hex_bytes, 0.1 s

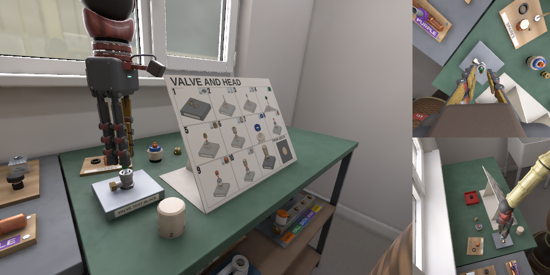R -167 157 364, 0 100 -1, 9 1 100, 30. Base. Camera 1046, 1 31 95, 100 -4 0

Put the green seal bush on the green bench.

7FF7F7822800800800FFF800800800
